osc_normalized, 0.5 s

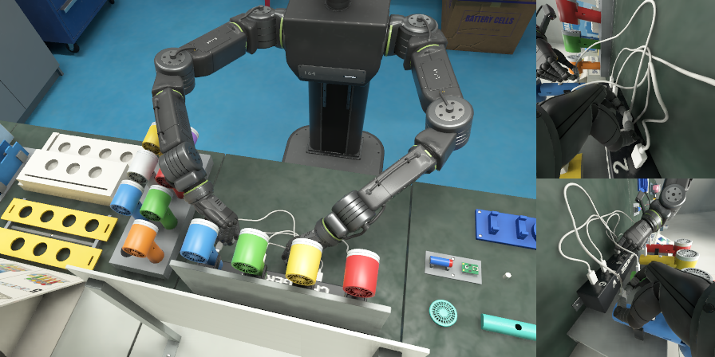R 712 -152 914, 67 -3 -74, 0 100 -4, 2, tips 17 28 90, 15 48 92, 6 38 53, -8 36 46, -19 35 43. L 704 15 825, 64 -3 -77, 2 100 -2, 6, tips 15 -26 91, 15 -51 92, 5 -38 52, -8 -36 47, -19 -35 43. Base. Camera 1002 109 1701, -51 -21 -83, -24 97 -10

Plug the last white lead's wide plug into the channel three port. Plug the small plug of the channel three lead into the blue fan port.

[0.003, 0.001, 0.002, 0.003, -0.008, -0.002, 1.00, 0.000, 0.000, 0.000, 0.000, 0.000, 0.000, 0.000, 0.000, 0.000, 0.000, 0.000, 0.000, 0.000, 0.000, 0.000, 0.017, 0.018, -0.004, 0.047, -0.001, -0.004, 1.00, 0.009, -0.043, -0.038, 0.011, 0.045, -0.038, 0.000, 0.000, 0.000, 0.000, 0.000, 0.000, 0.000, 0.000, 0.000, 0.000, 0.000, 0.000]
